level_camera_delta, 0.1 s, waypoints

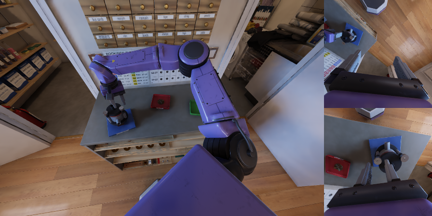R -230 432 389, 0 100 0, -89 0 -46, 38. L -445 146 189, 0 100 0, -77 0 -64, 94. Base. Head -40 50. Camera 630, 0 77 64, 100 0 0

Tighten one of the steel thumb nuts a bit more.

R500502500500463500500 L500500501 B500500500 E500500
